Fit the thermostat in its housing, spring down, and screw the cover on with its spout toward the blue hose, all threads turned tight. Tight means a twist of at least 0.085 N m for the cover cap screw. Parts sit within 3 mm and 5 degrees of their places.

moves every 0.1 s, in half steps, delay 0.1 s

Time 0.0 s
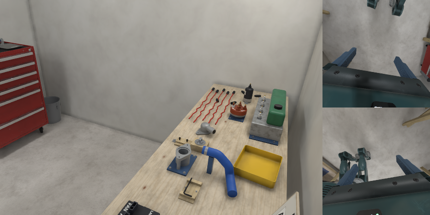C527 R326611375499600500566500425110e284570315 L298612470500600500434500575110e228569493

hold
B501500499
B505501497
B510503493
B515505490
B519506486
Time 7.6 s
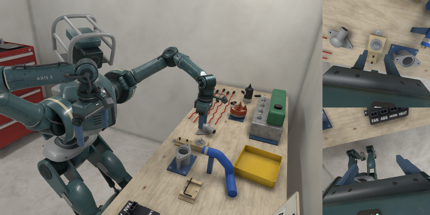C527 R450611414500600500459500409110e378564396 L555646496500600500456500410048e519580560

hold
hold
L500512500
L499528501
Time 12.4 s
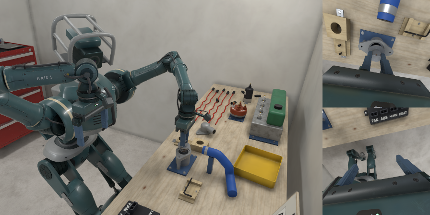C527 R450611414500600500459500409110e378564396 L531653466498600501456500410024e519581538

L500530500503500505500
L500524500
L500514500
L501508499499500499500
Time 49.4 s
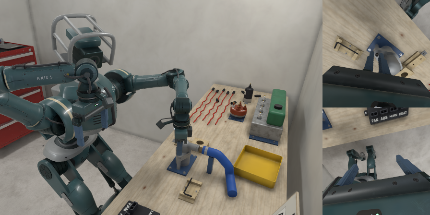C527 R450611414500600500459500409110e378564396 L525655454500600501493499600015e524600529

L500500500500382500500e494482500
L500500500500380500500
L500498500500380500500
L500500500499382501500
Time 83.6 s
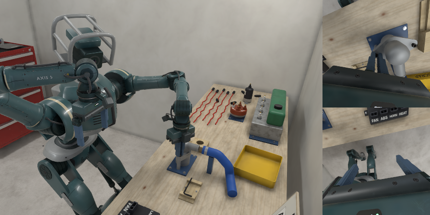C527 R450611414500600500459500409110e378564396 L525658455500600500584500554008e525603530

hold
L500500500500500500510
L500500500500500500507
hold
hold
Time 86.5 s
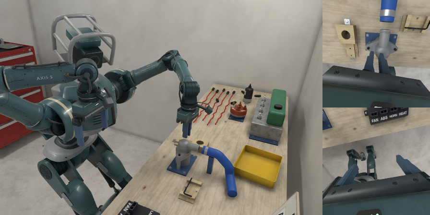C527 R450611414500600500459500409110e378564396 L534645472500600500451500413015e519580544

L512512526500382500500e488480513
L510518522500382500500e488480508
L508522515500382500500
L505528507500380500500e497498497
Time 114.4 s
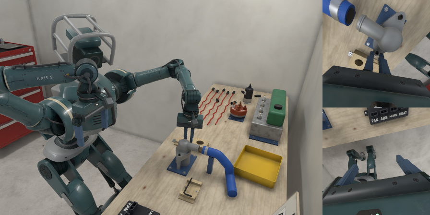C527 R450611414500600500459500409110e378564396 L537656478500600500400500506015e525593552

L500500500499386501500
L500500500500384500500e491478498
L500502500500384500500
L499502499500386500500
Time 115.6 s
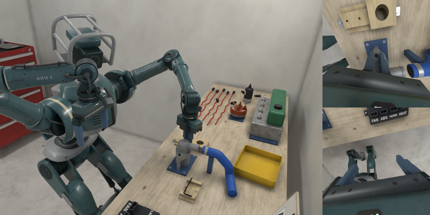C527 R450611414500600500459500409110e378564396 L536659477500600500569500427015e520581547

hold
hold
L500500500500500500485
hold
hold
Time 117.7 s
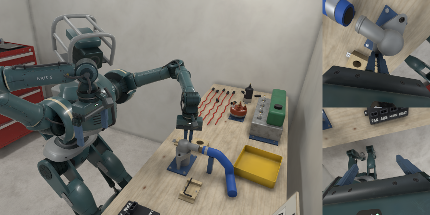C527 R450611414500600500459500409110e378564396 L536659477500600500403500523008e526595551

L501500501500622500500
L501500501500622500500
L501500501501622499500e503510500
L501500501501614499500
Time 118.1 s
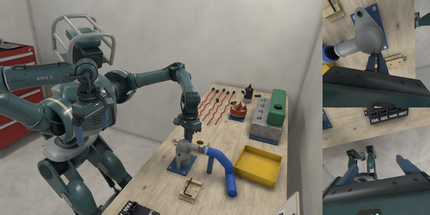C527 R450611414500600500459500409110e378564396 L536659477500600500467500595008e527599552

L500500500501574499500
hold
L499500501
hold
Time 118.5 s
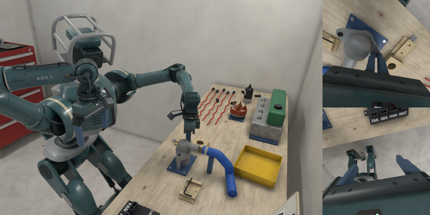C527 R450611414500600500459500409110e378564396 L536659477501600500510500600008e527600552

hold
L499500501501500501510
L499500501501500501506
hold
hold
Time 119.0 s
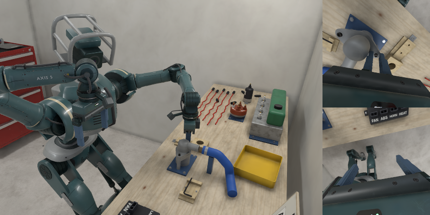C527 R450611414500600500459500409110e378564396 L536659477500600500510500599014e527600552

hold
L501500501
L501496501
L501490501
L501480501
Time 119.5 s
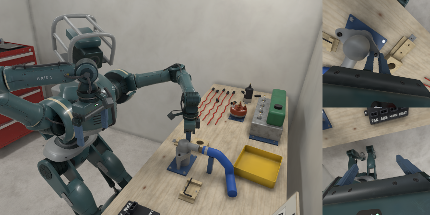C527 R450611414500600500459500409110e378564396 L536658478500600501510499599014e527600552

L500468503
L500456503
L501450501
L501452493499496499500
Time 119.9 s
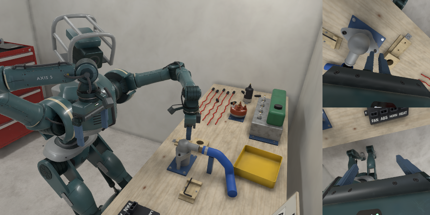C527 R450611414500600500459500409110e378564396 L537651478500600500510500599014e526597552

L497460479497486495500
L493472454494472489500
L488486426488454484500e488472447
L486496405483442480500
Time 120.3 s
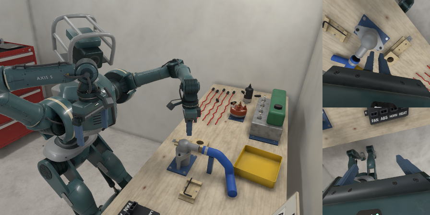C527 R450611414500600500459500409110e378564396 L536643471506600497495503600014e525593549

L485500396479438479500
L484508398475436480500
L483518405471436482500
L482538415468436485500
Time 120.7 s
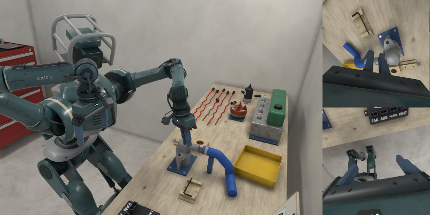C527 R450611414500600500459500409110e378564396 L532645448526596488448525582014e520588529

L482560430465436485500
L484572446467444486500
L487572457470454489500
L497560468477468493500e492522466
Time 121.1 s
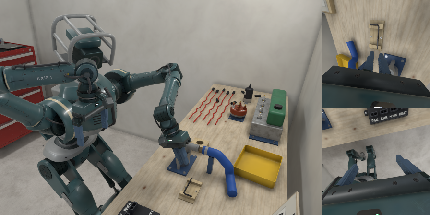C527 R450611414500600500459500409110e378564396 L529657436541589481426544551014e518591520

L506548481487482497500e496518478
L511534491
L510520495497498500500
L504510498
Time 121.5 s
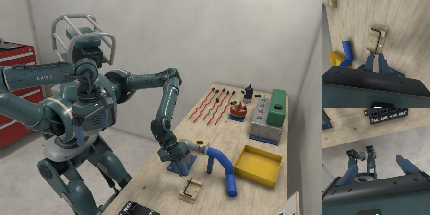C527 R450611414500600500459500409110e378564396 L530666432545587479422550538014e517595514

hold
hold
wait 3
L504504498
L507508498
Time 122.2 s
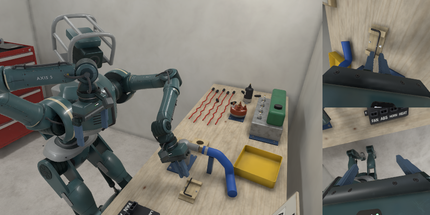C527 R450611414500600500459500409110e378564396 L530667432545587478422550537014e517596514

L511516499
L514520499501502499500
L515524498
L512524495
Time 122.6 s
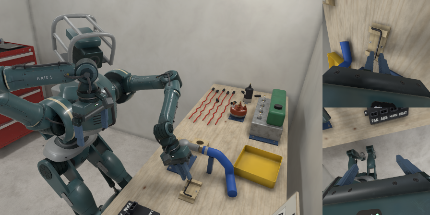C527 R450611414500600500459500409110e378564396 L533670432545586478422550538014e517598514

L511518496
L508514497
L505510497
L503506497
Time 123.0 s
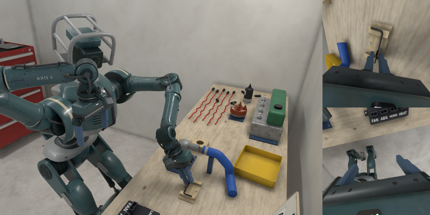C527 R450611414500600500459500409110e378564396 L535674431545586478422550538014e517601513

hold
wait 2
L500500500501500501486
hold
L500500500500500500500
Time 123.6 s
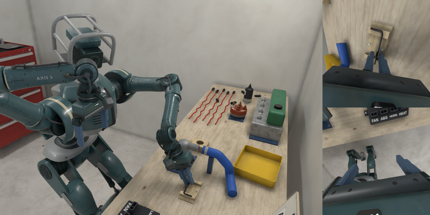C527 R450611414500600500459500409110e378564396 L535674431545587479422550538014e517602513

hold
hold
hold
hold
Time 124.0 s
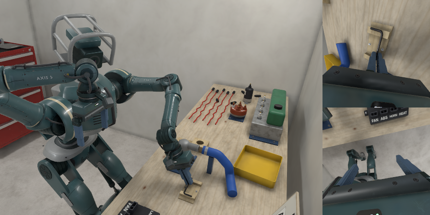C527 R450611414500600500459500409110e378564396 L535674431545587479422550538005e517602513

hold
L500498500
L500494500
L500486500497498500500
L497476500493492502500
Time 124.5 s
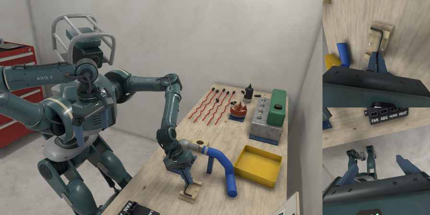C527 R450611414500600500459500409110e378564396 L535673431545587478422550538004e518601513

L497468500483482507500
L496462502471470512500
L495460503461462517500
L493456502457456521500
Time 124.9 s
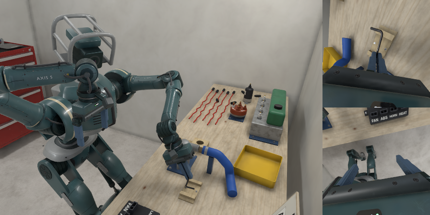C527 R450611414500600500459500409110e378564396 L534667431544585472415549517004e519599516

L493454502455454524500
L492456503455454524500
L486460507455454527500e513494543
L482462511455456530500e513496546
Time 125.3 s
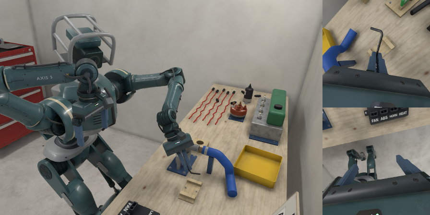C527 R450611414500600500459500409110e378564396 L532657431541581459409532473004e522597525

L480464514457458531500
L478466515457458534500
L477468517458458535500
L477468517458458538500
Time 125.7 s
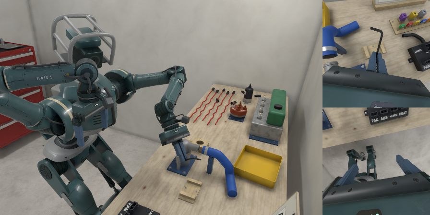C527 R450611414500600500459500409110e378564396 L527649435537575444422492437004e526599538

L476472518460460539500e510520543
L473478521460462539500e510524546
L472484523459464541500e508534542
L470492524459464544500e508544542
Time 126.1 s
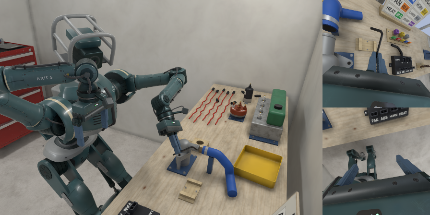C527 R450611414500600501459500409110e378564396 L522644439534568435446457427004e527602545

L466496526460466545500e507552541
L466498526462468546500e504554538
L468498527462470549500e501558541
L469498526463472548500e497556537
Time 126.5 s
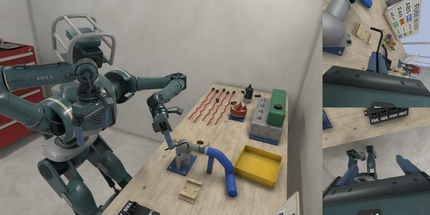C527 R450611414500600500459500409110e378564396 L515643445530558424484425436004e529613554

L474504523470476540500
L482512514479484530500
L491516508488492516500
L497514503
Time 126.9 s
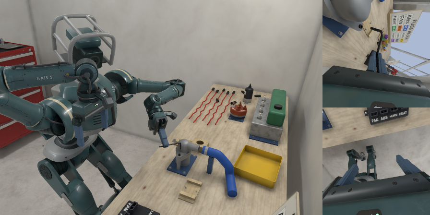C527 R450611414500600500459500409110e378564396 L510644449527551418514414452004e528624560

L499510501
L499504499500500500500
hold
L500500500
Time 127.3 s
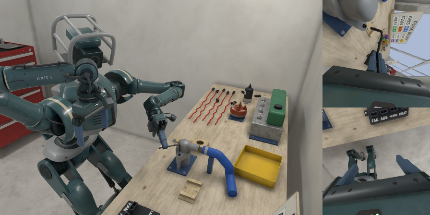C527 R450611414500600500459500409110e378564396 L510646449527550418516413453004e528627561

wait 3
L500502500500502500500
L499504501500504500500
L499506504500508500500
L499508504500510500500
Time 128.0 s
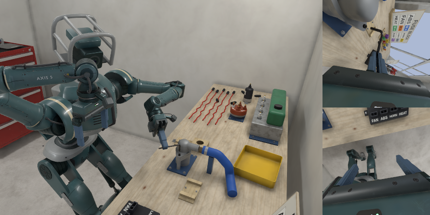C527 R450611414500600500459500409110e378564396 L510646449525550417514413452004e528627563

L500510506500512500500
L499510504500510500500
L499510504500508500500
L500510503
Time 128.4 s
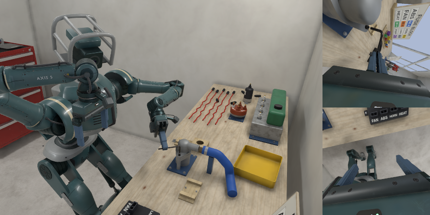C527 R450611414500600500459500409110e378564396 L510648450519550415511413451004e527627566

L501510501e499498501
L500510500
L499508501500504500500
L499506504500508500500
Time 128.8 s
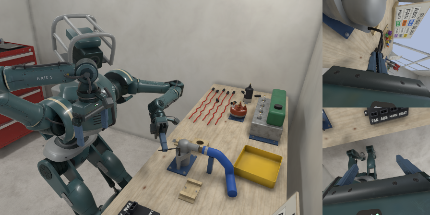C527 R450611414500600500459500409110e378564396 L510650450518550415510413451004e527628567

L499506507503512500500
L499504507501514499500
L499502507500512500500
L500502506500508500500
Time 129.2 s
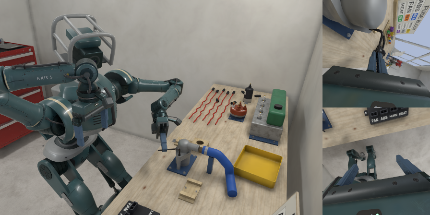C527 R450611414500600500459500409110e378564396 L509651452510550414505413451004e526626570

hold
L501502501
L501502501501500501500
hold
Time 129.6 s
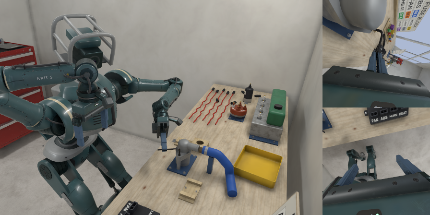C527 R450611414500600500459500409110e378564396 L509651452508550414504413450004e526625572

hold
L502502504501504501500
L500504506501510501500
L499504510501516501500
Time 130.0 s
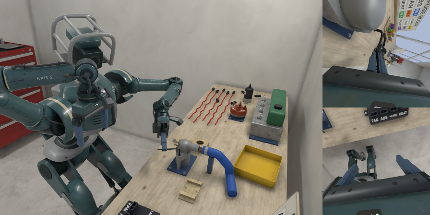C527 R450611414500600500459500409110e378564396 L509651453505550414503413450004e526625572

L499504513501520501500
L501504514501522501500e495464517
L501504514503522500500
L502504515503522500500
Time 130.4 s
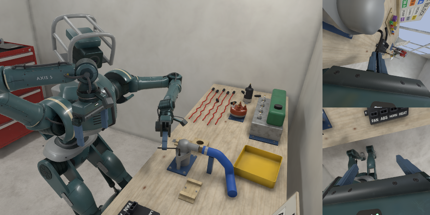C527 R450611414500600500459500409110e378564396 L509651455492550413496413451004e525620576

L502506515503522500500
L504506514503522500500
L504506514503522500500
L505506512503518500500
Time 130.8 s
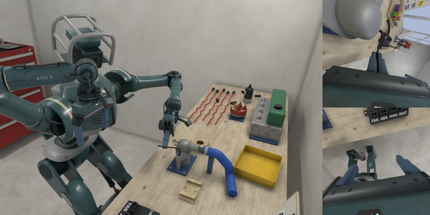C527 R450611414500600500459500409110e378564396 L509651458477550416487413452004e524619579

L505506510501514501500
hold
hold
L503506503
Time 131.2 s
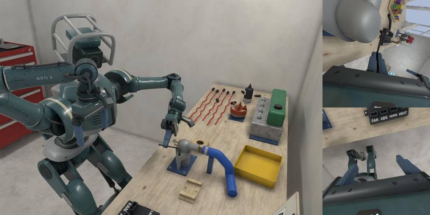C527 R450611414500600500459500409110e378564396 L509651459471549418484413453004e523622579

hold
hold
L501504501503498500500
L501504499503494500500
L501506496501488499500
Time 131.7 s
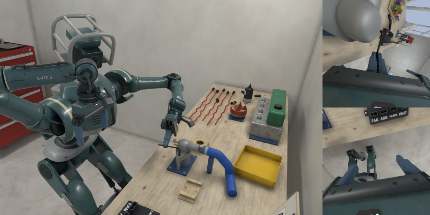C527 R450611414500600500459500409110e378564396 L509651459472550418484413453004e523622579

L501504493501486499500
L502502494501488501500
L501498496500492503500
L501488499
